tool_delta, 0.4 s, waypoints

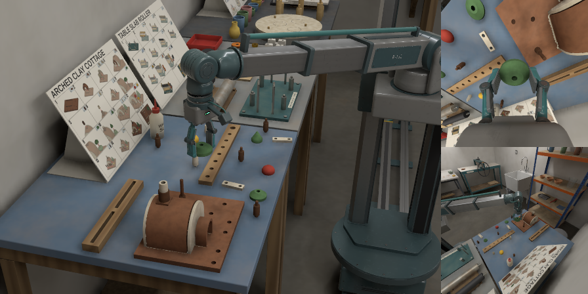R -52 788 1325, 0 100 1, -70 1 -71, 54. Base. Camera 942, 0 51 86, 100 0 0

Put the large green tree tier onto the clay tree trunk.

R502570529500500500491 B500500500
